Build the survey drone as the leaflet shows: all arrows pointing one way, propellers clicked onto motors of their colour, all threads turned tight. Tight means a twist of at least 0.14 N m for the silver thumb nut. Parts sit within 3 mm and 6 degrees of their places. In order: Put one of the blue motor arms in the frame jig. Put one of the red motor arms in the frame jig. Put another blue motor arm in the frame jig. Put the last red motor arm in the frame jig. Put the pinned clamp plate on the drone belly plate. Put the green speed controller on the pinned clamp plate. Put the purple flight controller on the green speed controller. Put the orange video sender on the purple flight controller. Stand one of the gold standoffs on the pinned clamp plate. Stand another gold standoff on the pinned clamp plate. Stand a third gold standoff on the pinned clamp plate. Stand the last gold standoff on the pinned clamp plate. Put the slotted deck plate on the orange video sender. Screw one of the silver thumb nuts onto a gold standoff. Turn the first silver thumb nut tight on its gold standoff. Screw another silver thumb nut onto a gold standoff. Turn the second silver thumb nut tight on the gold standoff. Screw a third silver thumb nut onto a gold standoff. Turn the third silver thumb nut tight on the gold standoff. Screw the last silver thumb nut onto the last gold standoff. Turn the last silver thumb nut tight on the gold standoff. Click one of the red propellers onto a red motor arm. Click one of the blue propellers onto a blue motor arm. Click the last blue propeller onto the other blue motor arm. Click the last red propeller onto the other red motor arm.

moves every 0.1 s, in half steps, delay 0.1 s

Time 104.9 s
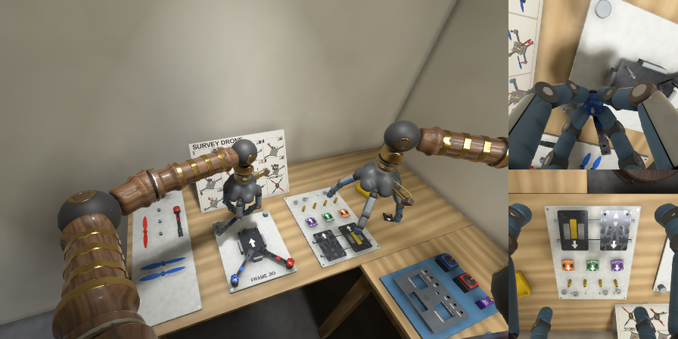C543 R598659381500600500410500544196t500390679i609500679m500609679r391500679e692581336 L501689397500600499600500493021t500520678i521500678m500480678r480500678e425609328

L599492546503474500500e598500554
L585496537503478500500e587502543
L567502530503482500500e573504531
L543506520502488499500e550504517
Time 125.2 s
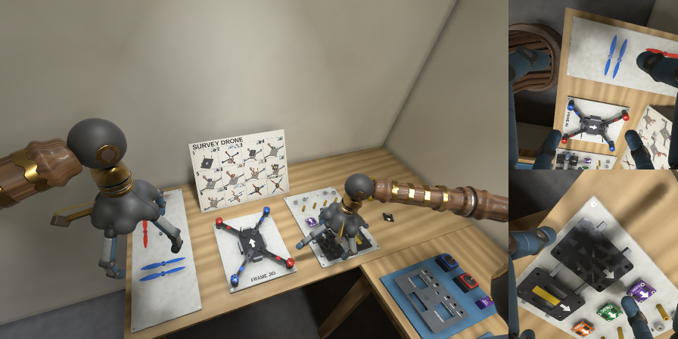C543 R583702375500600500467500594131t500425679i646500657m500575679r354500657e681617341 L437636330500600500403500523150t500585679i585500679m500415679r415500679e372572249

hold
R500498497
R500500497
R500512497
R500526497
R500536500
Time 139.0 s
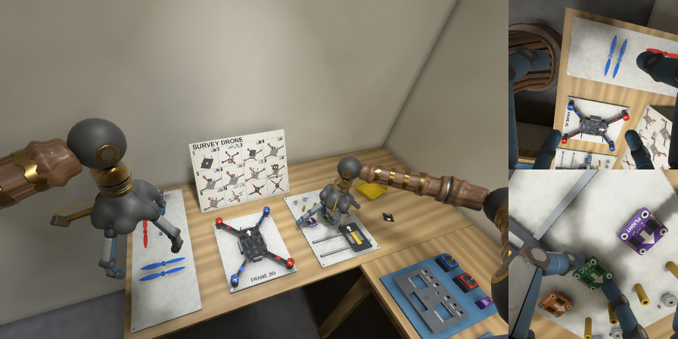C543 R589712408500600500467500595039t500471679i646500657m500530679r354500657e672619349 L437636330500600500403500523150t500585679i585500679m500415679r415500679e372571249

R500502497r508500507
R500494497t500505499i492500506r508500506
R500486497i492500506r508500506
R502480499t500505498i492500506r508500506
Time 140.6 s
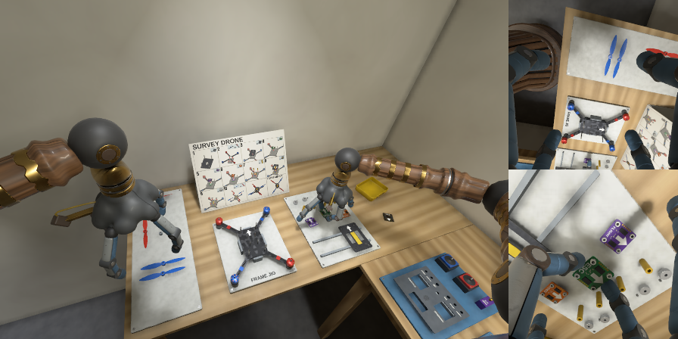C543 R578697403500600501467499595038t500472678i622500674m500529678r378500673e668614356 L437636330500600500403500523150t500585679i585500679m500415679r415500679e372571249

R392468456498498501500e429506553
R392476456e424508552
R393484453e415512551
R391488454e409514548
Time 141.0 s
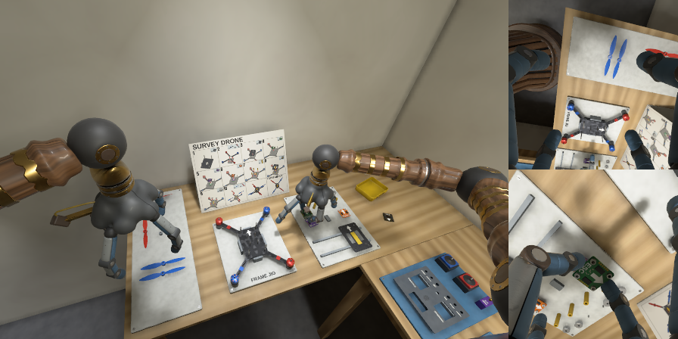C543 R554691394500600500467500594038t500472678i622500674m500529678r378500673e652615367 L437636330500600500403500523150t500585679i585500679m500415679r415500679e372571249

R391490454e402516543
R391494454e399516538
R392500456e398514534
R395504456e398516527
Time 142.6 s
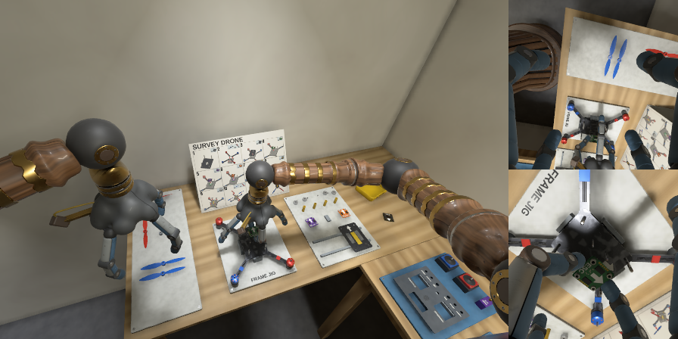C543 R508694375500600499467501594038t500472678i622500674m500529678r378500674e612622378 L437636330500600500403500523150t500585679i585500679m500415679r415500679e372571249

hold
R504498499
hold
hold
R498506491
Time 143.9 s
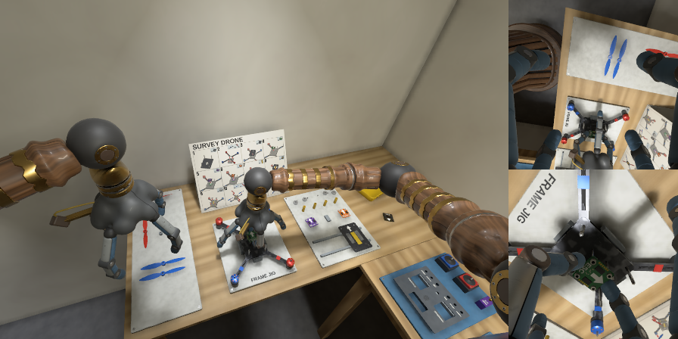C543 R507698373500600500467500594038t500472678i622500674m500529678r378500674e611625377 L437636330500600500403500523150t500585679i585500679m500415679r415500679e372571249

R503514498
R502518499
R502520499e497504500
R502516499
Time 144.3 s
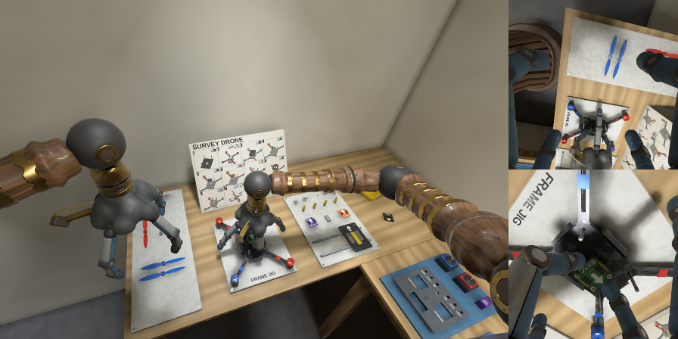C543 R507702373500600500467500594038t500472678i622500674m500529678r378500674e611626377 L437636330500600500403500523150t500585679i585500679m500415679r415500679e372571249

R503510500
hold
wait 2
Rt500502499m500497499
Rt500501500m500499500
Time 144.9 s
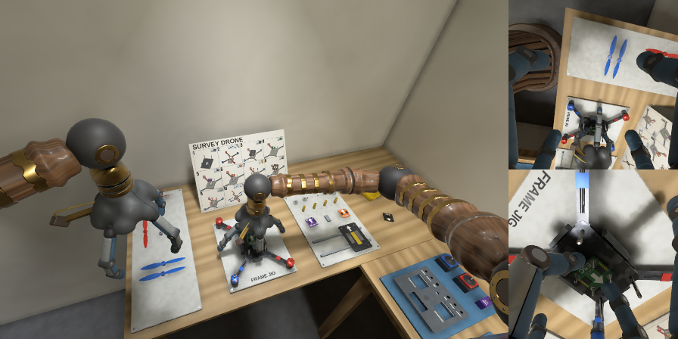C543 R507704373500600500467500594039t500471678i622500674m500529678r378500674e611627377 L437636330500600500403500523150t500585679i585500679m500415679r415500679e372571249

Rt500499500m500501500
Rt500498500m500502500
R503500498t500497500m500502500
Rt500497500m500503500
Rt500494500i510500494m500505500r490500495
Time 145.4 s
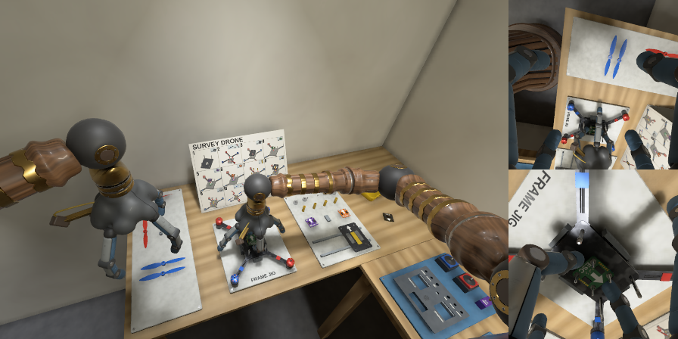C543 R507704373500600500467500594043t500469678i622500674m500531679r378500674e611627377 L437636330500600500403500523150t500585679i585500679m500415679r415500679e372571249

Rt500494500i516500490m500506500r486500492
Rt500494500i516500489m500504500r484500490
Rt500496500i514500489r486500489
R503490500500498500500t500497501i510500492r490500492
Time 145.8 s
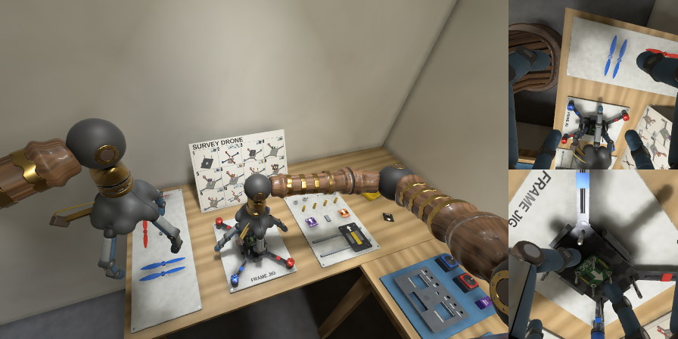C543 R507704373500600500467500594054t500463678i637500665m500536678r364500665e611627377 L437636330500600500403500523150t500585679i585500679m500415679r415500679e372571249

R506476501t500502500m500496499
R512458503500492500500t500509497i498500502m500488495r502500502
R526438508500480500500t500502500i501500499m500500501r498500498
R549436519500466500500e542448513
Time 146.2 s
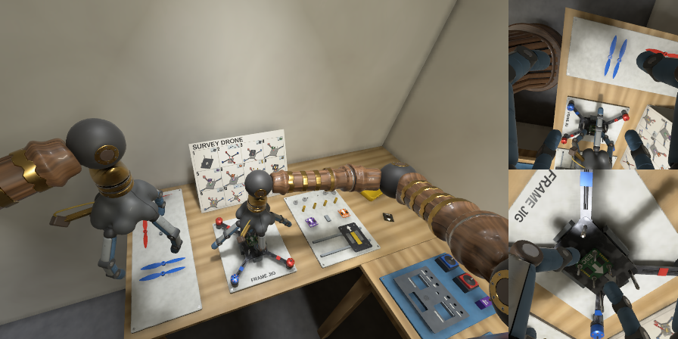C543 R509697374500600500462500592044t500466677i643500660m500530676r357500660e614622378 L437636330500600500403500523150t500585679i585500679m500415679r415500679e372571249

R573450531500448500500t500497502m500507503r496500497e566442508
R589472539499434498500i502500498e582450499
R597490543497428500500e584458489
R600504543499426498500e587460483
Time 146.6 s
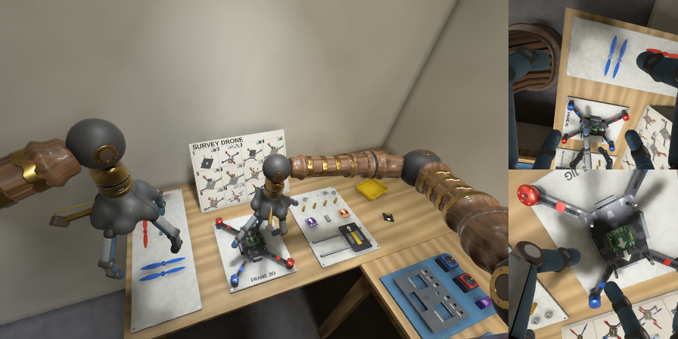C543 R525688381500600500427500568053t500464679i646500658m500536679r354500657e632611378 L437636330500600500403500523150t500585679i585500679m500415679r415500679e372571249

R598516541500426500500e580466477
R596522541500426500500e574470475
R596526541500428500500e570472473
R593528541500430500500e560476473
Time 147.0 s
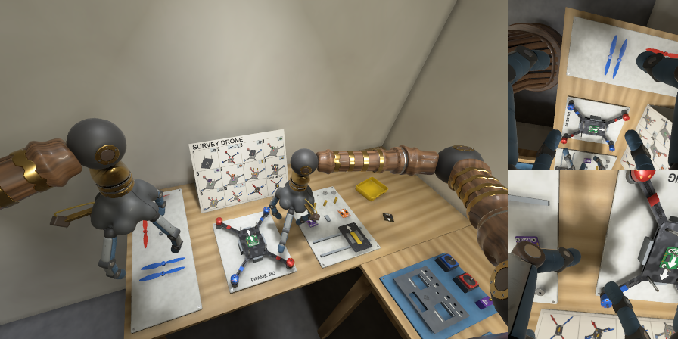C543 R546692391499600500401499517053t500464679i646500657m500536679r354500657e650603372 L437636330500600500403500523150t500585679i585500679m500415679r415500679e372571249

R586530538502436499500e551480475
R576528531502444499500e539484478
R562524526500454500500e530488483
R546518518500464500500e517492490
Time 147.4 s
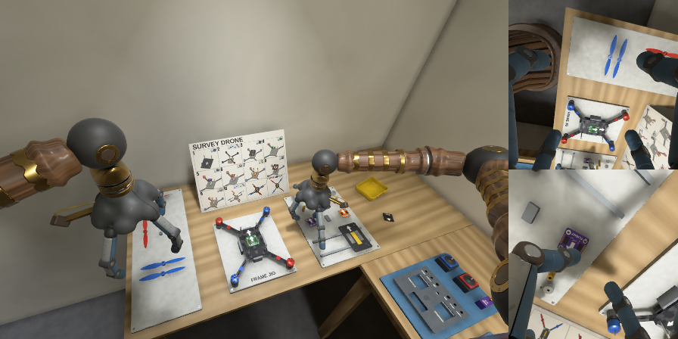C543 R564699399500600500404500471053t500464679i646500657m500536679r354500657e660599366 L437636330500600500403500523150t500585679i585500679m500415679r415500679e372571249

R530512510502476499500
R518506507502488499500
hold
hold
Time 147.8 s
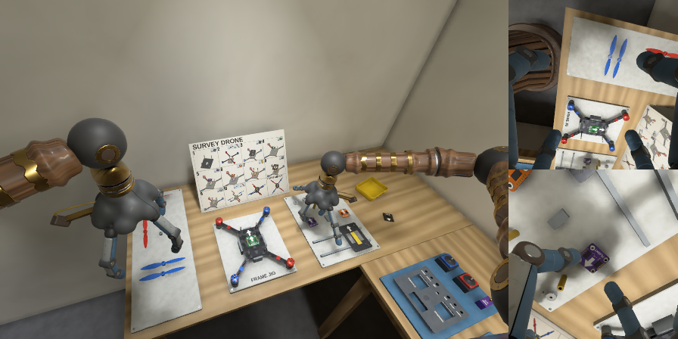C543 R570701401500600500410500456053t500464679i646500657m500536679r354500657e663599365 L437636330500600500403500523150t500585679i585500679m500415679r415500679e372571249

R500498497500500500500
hold
R500502497
R500516497
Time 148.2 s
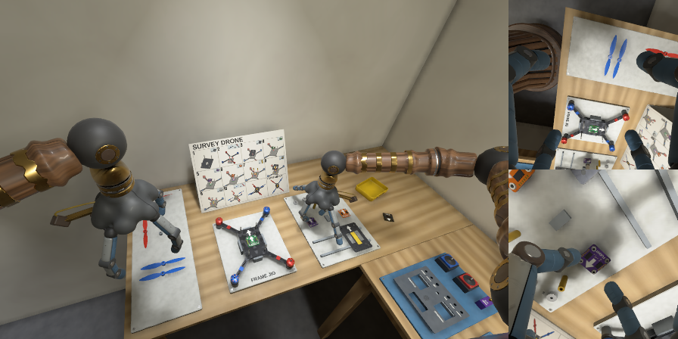C543 R570702401500600500410500456053t500464679i646500657m500536679r354500657e663599365 L437636330500600500403500523150t500585679i585500679m500415679r415500679e372571249

R502530499
R502540499
R500542497
R500530497
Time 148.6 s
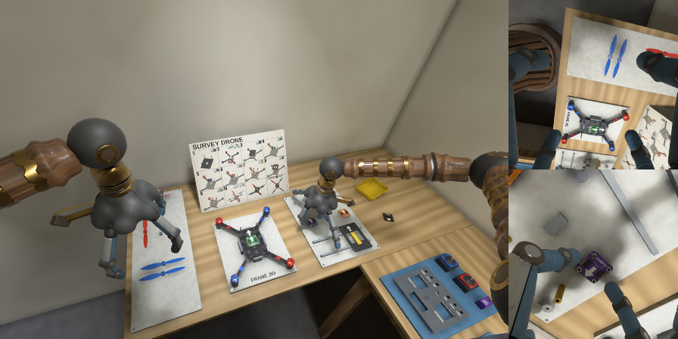C543 R570710401500600499410500456053t500464679i646500657m500536679r354500657e661604364 L437636330500600500403500523150t500585679i585500679m500415679r415500679e372571249

R500516497
R500506497
hold
hold
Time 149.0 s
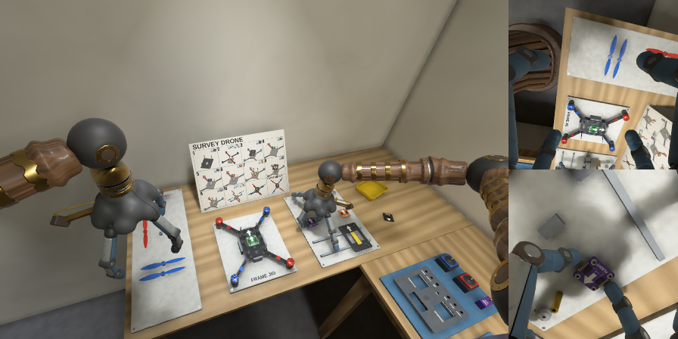C543 R570712401500600500410500456052t500464679i646500657m500536679r354500657e661605364 L437636330500600500403500523150t500585679i585500679m500415679r415500679e372571249

Rt500504500m500496500
Rt500505500m500495500
Rt500505500
Rt500505500m500495500
Rt500505500m500495500
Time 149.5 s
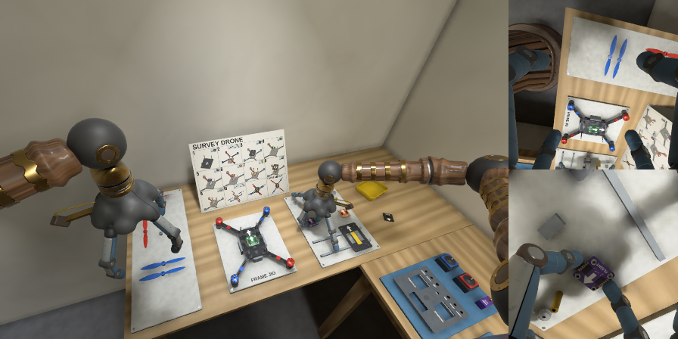C543 R570712401500600500410500456044t500469679i646500657m500532679r354500657e661605364 L437636330500600500403500523150t500585679i585500679m500415679r415500679e372571249

Rt500505500
Rt500501499m500498499
Rt500503498i496500503m500494497r502500502
R502502499t500504497i492500506m500492496r507500506
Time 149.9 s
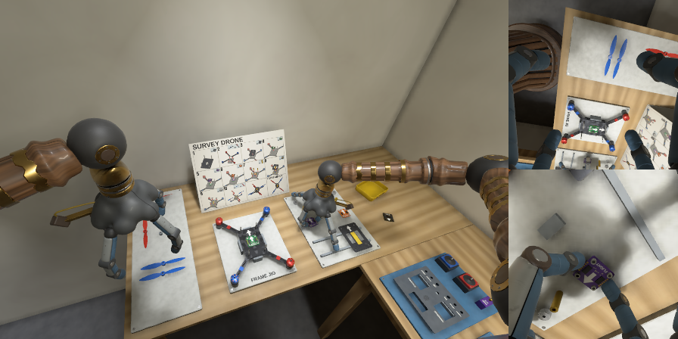C543 R570712401500600500410500456039t500471679i645500658m500530679r354500658e661605364 L437636330500600500403500523150t500585679i585500679m500415679r415500679e372571249

R502494499t500505498i492500506r508500507
R500486497i492500506r508500507e496488505
R500480497i493500505r508500506
R500482497i493500505
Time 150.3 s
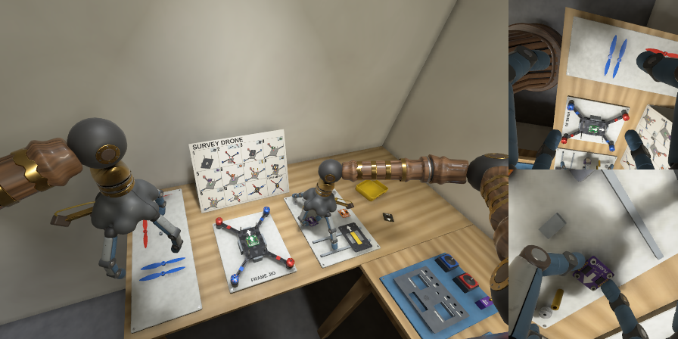C543 R570710401500600500410500456038t500471678i636500665m500529678r363500666e661603365 L437636330500600500403500523150t500585679i585500679m500415679r415500679e372571249

R502490499i493500504r505500503
Ri494500504r505500503
Ri495500504r506500503
Ri496500503r507500504
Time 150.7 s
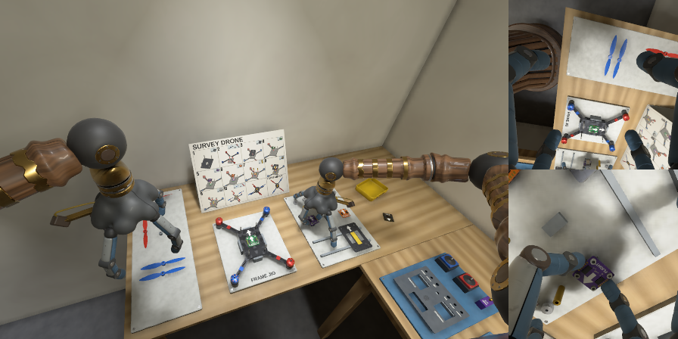C543 R570708401500600500410500456038t500472678i629500670m500529678r370500670e661603365 L437636330500600500403500523150t500585679i585500679m500415679r415500679e372571249

Ri494500503r506500504
R500498497i494500504r506500503
R499498496
hold
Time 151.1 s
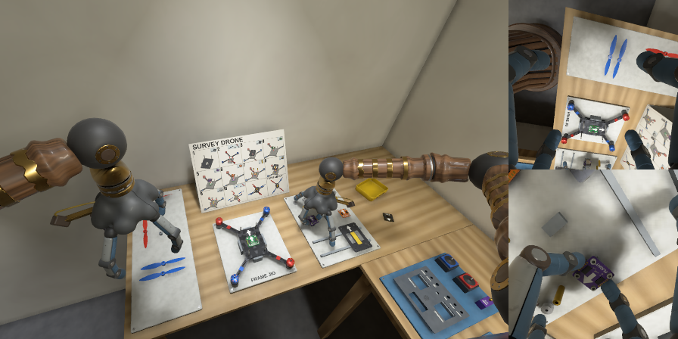C543 R570708401500600500410500456038t500472678i623500674m500529678r378500674e661603365 L437636330500600500403500523150t500585679i585500679m500415679r415500679e372571249

hold
R494486495
R481470492
R456458481500502500500
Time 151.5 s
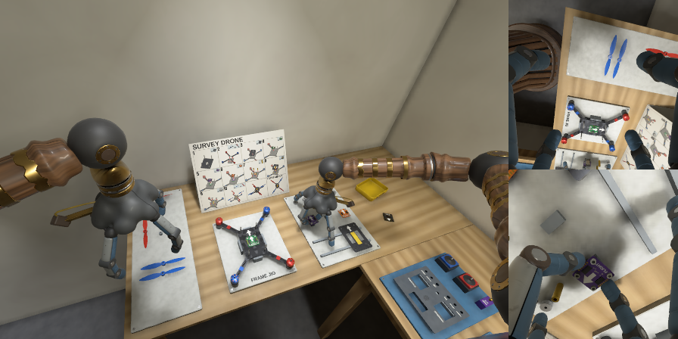C543 R568705400500600500410500456038t500471678i622500675m500529678r379500674e661601365 L437636330500600500403500523150t500585679i585500679m500415679r415500679e372571249

R430454470
R411458461502504499500e437492542
R402464459502506499500e422496546
R398470457500506500500e417504542
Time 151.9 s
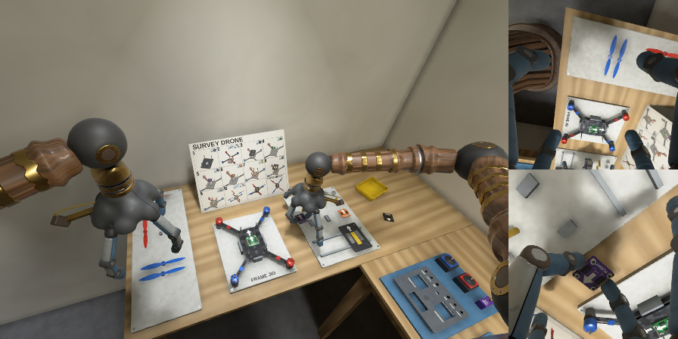C543 R550696393500600501409501459038t500472678i622500675m500529678r379500674e649600373 L437636330500600500403500523150t500585679i585500679m500415679r415500679e372571249

R399474455e412508539
R398480454500504500500e405510536
R396482455500506500500e401512531
R398488454498506501500e399514525
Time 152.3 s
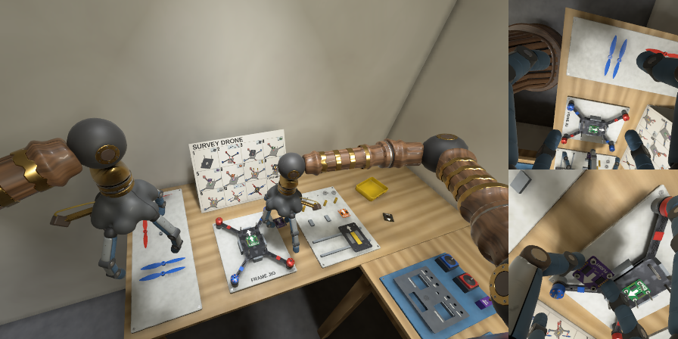C543 R527692383501600500407501463038t500472678i622500675m500529678r379500674e628601381 L437636330500600500403500523150t500585679i585500679m500415679r415500679e372571249

R402492456498504501500e400514520
R417500462500504500500e412516513
R434506472e430516507
R458510481501502502500e454516502
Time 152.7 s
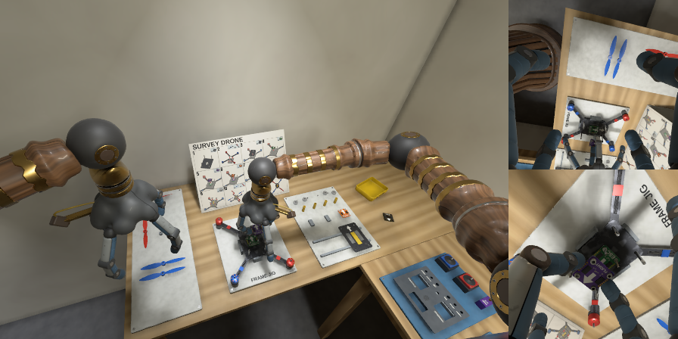C543 R507692375502600500406502466038t500472678i622500675m500529678r379500674e609604385 L437636330500600500403500523150t500585679i585500679m500415679r415500679e372571249

R480510490e477512500
R494506495e490504500
Re497502500
hold
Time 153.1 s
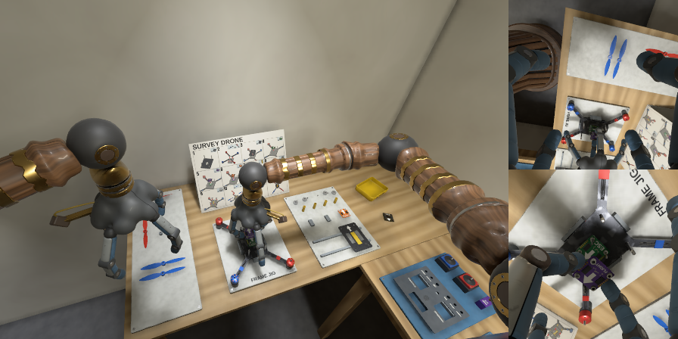C543 R504693374501600500406501466038t500472678i622500675m500529678r379500674e605605385 L437636330500600500403500523150t500585679i585500679m500415679r415500679e372571249

hold
hold
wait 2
R504498499
hold
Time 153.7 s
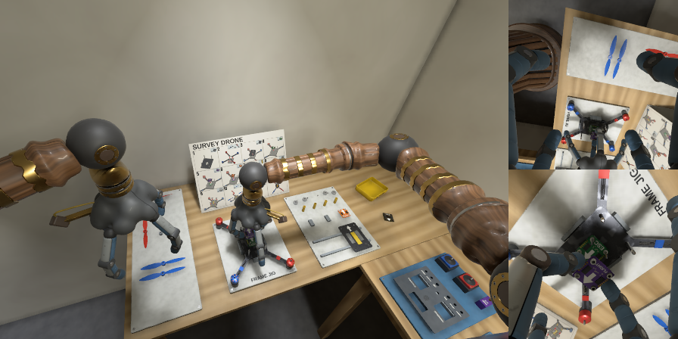C543 R504693374501600500406501466038t500472678i622500675m500529678r379500674e606605385 L437636330500600500403500523150t500585679i585500679m500415679r415500679e372571249

hold
hold
R514508495
R521516492
R518514494
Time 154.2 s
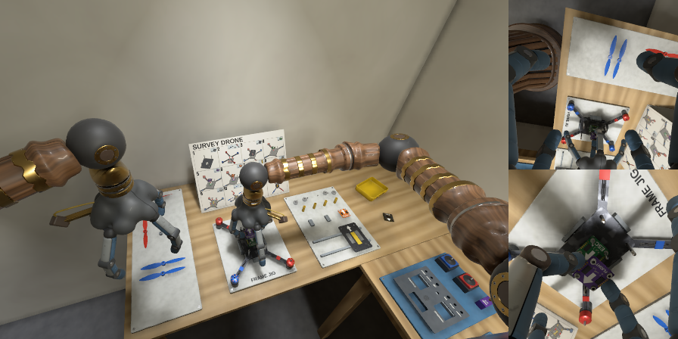C543 R506695374501600500406501466038t500472678i622500675m500529678r379500674e608606384 L437636330500600500403500523150t500585679i585500679m500415679r415500679e372571249

R512508496
R506506498
R502506499
R502508499
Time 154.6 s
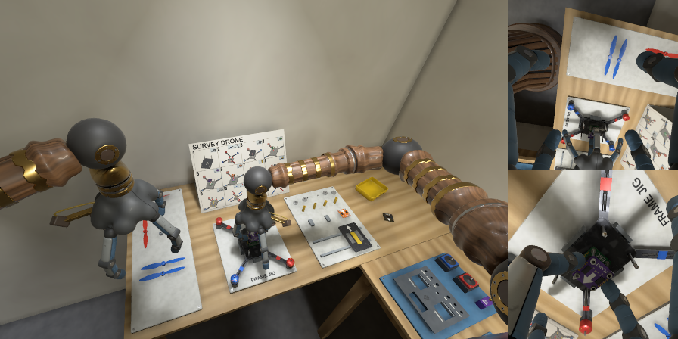C543 R507697373501600500406501466038t500472678i622500675m500529678r379500674e609608384 L437636330500600500403500523150t500585679i585500679m500415679r415500679e372571249

R503512498
R504516499
R503520500
R502518499
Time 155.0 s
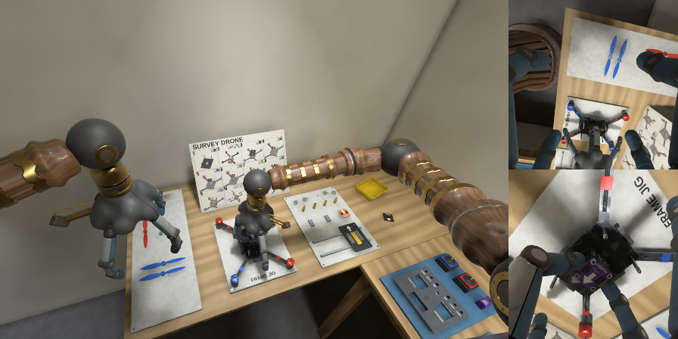C543 R508700373501600500406501466038t500472678i622500675m500529678r379500674e608610383 L437636330500600500403500523150t500585679i585500679m500415679r415500679e372571249

R500512497
R502506499
hold
hold
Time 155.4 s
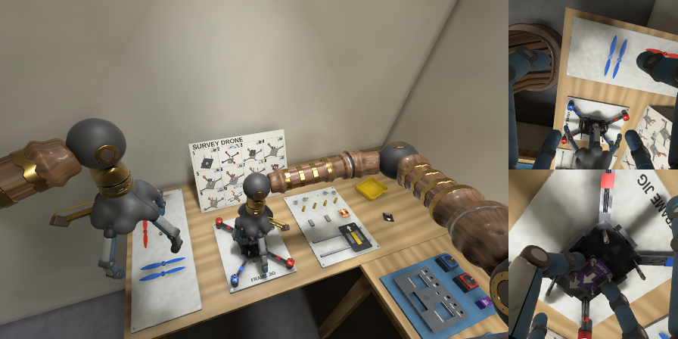C543 R507703373501600500406501466038t500472678i622500675m500529678r379500674e608611383 L437636330500600500403500523150t500585679i585500679m500415679r415500679e372571249

hold
Rt500502499m500497499
Rt500499500m500499500
Rm500501500
Rt500498500m500502500
R503498498t500498500m500503500
Rt500497500m500503500
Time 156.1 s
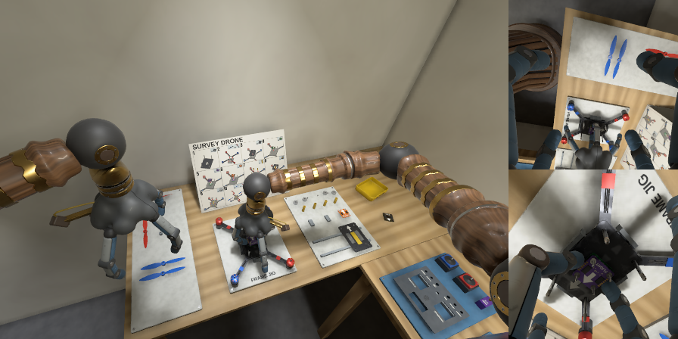C543 R507703373501600500406501466043t500469679i622500675m500531679r379500674e608611383 L437636330500600500403500523150t500585679i585500679m500415679r415500679e372571249

Rt500495500i510500494m500505500r490500494
Ri515500490r485500491
Rt500497500i516500490r484500490
Ri515500489m500502500r487500491
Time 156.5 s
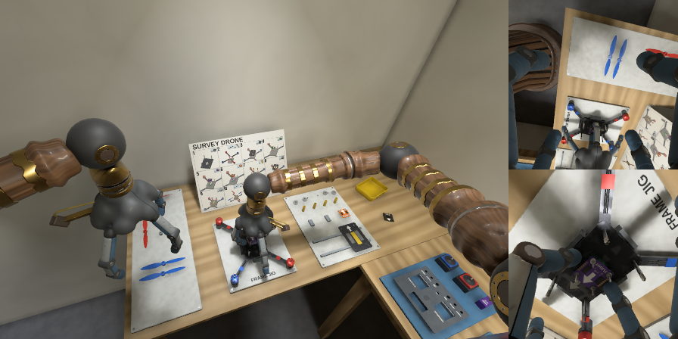C543 R507703373501600500406501466052t500464679i634500667m500536679r366500667e608611383 L437636330500600500403500523150t500585679i585500679m500415679r415500679e372571249

R504490499i511500492m500501500r489500492
R508476501i507500494r492500494
R524464509r495500496e524476505
R550456517i502500498e548470501
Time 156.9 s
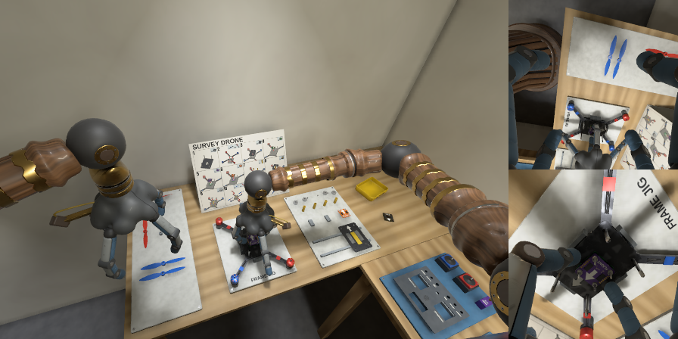C543 R510699374501600500406501466053t500464679i644500660m500536679r355500658e611608383 L437636330500600500403500523150t500585679i585500679m500415679r415500679e372571249

R576460528e574468495
R596472535498500501500i503500497e592472486
R608486541e599476479
R608494544
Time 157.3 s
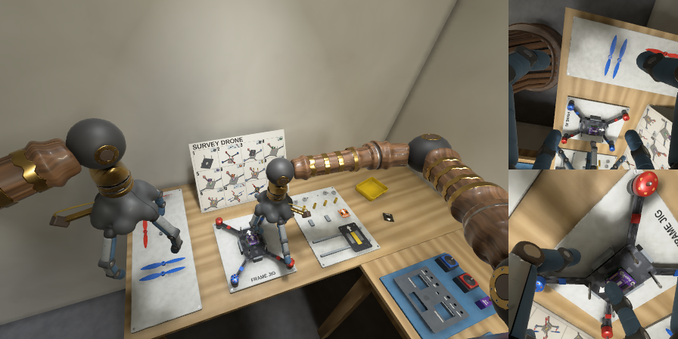C543 R529692382500600500406500466053t500464679i644500660m500536679r354500658e631601380 L437636330500600500403500523150t500585679i585500679m500415679r415500679e372571249

R607498543
R608504541
R608506541e583484461
R608508541e573482461
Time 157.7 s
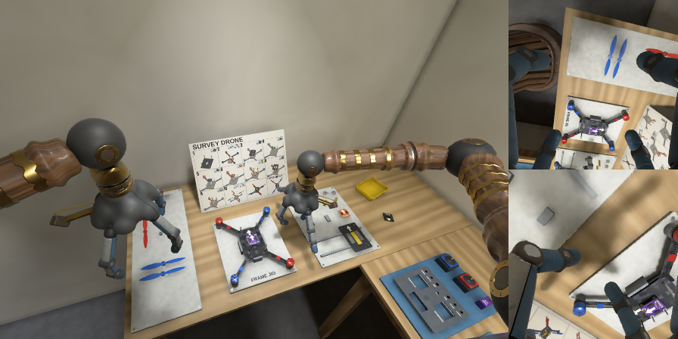C543 R553693392500600500406500466053t500464679i643500660m500536679r354500658e652599372 L437636330500600500403500523150t500585679i585500679m500415679r415500679e372571249

R608510541e569484459
R607512543e565488457
R607512543e559494456
R606514541e555492457
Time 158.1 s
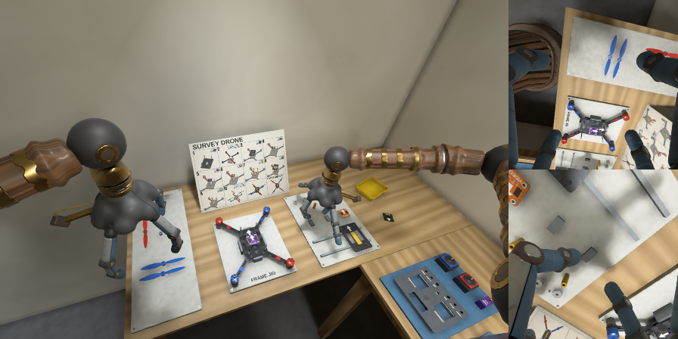C543 R577696401500600500406500466053t500464679i643500660m500536679r354500658e668596361 L437636330500600500403500523150t500585679i585500679m500415679r415500679e372571249

R606516541e547492460
R606514541e541494462
R595514537e535496466
R578512531
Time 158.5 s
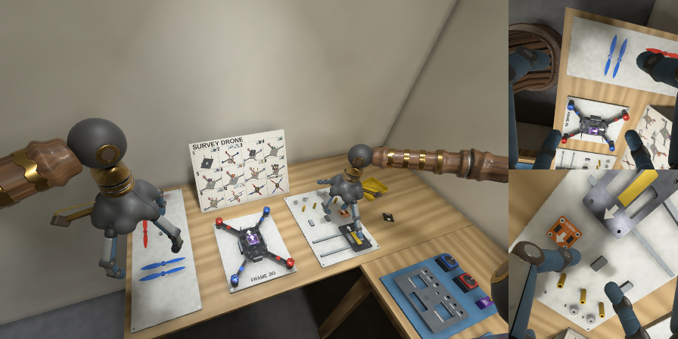C543 R599700411500600500406500466053t500464679i643500660m500536679r354500658e678594352 L437636330500600500403500523150t500585679i585500679m500415679r415500679e372572249

R557510523
R537506512
R519502506
hold
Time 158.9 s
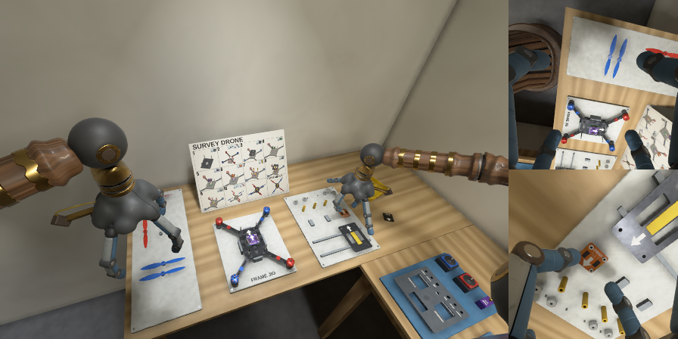C543 R609701414500600500406500466053t500464679i643500660m500536679r354500658e681595349 L437636330500600500403500523150t500585679i585500679m500415679r415500679e372572249

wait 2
R500498497
hold
R499498496
hold
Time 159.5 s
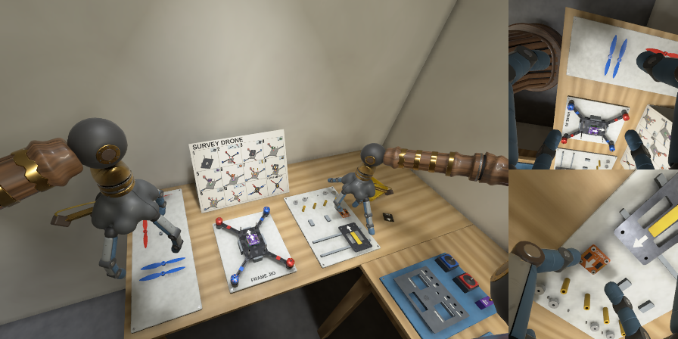C543 R609701414501600500406500466053t500464679i643500660m500536679r354500658e681595349 L437636330500600500403500523150t500585679i585500679m500415679r415500679e372572249

hold
R499498498
hold
R499500498
R500512497501500502500
R500528497
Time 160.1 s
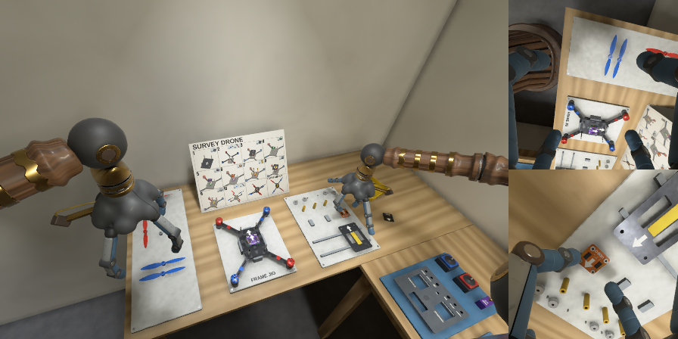C543 R608702414500600500406500466053t500464679i643500660m500536679r354500658e681596348 L437636330500600500403500523150t500585679i585500679m500415679r415500679e372572249

R500538500
R500542500e484520512
R499532498e489514508
R499518498
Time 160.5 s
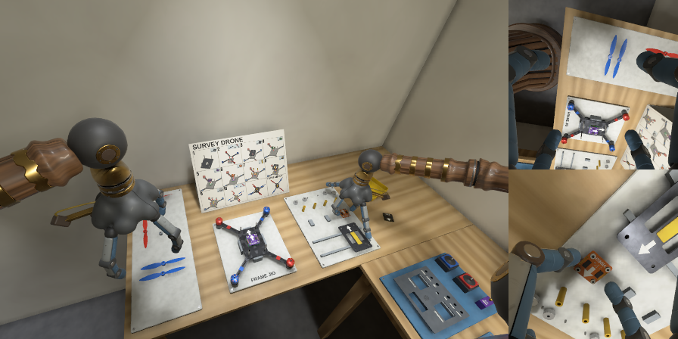C543 R609710415500600500406500466053t500464679i643500660m500536679r354500658e680600349 L437636330500600500403500523150t500585679i585500679m500415679r415500679e372571249

R500508497
R500502497
hold
Rt500502501i503500497m500498501
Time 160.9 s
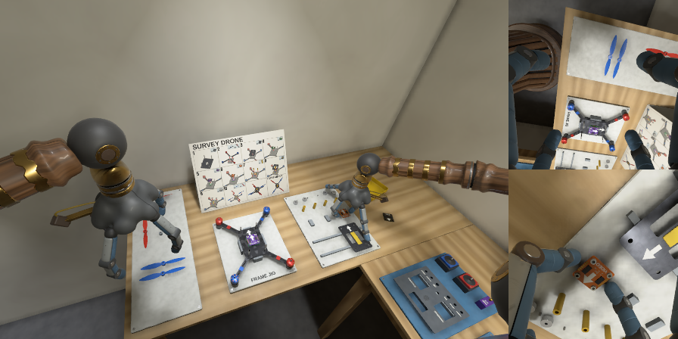C543 R608712415500600500406500466053t500464678i643500660m500536678r354500658e679601349 L437636330500600500403500523150t500585679i585500679m500415679r415500679e372571249

Rt500504500m500496500
hold
Rt500505500i503500497m500495500
Rt500505500m500496500
Rm500496500
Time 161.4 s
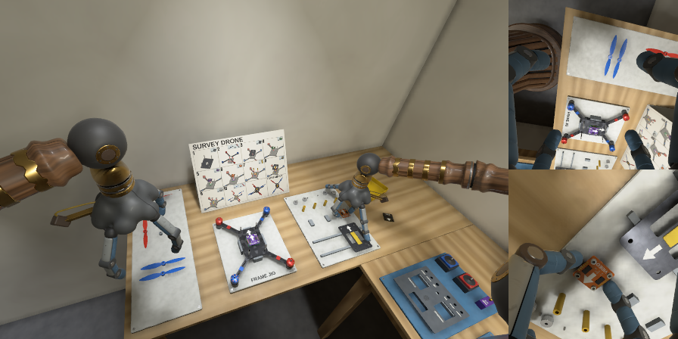C543 R609712415500600500406500466044t500469679i643500661m500532679r354500658e679600349 L437636330500600500403500523150t500585679i585500679m500415679r415500679e372571249

Rt500505500m500496500
Rt500501500m500499500
Rt500504498i502500498m500494497r502500502
Rt500504497i497500502m500493496r506500505
Rt500505498i494500504m500492497r509500508
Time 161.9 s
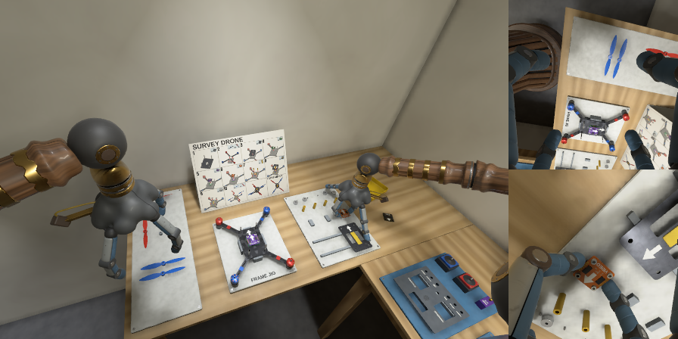C543 R609712415500600500406500466039t500472679i641500662m500530678r355500659e679600349 L437636330500600500403500523150t500585679i585500679m500415679r415500679e372571249

R498494497i494500504r509500507
R498486497i498500502r508500506
R499482498t500505498i501500499r507500505
R500480497i502500498r507500505
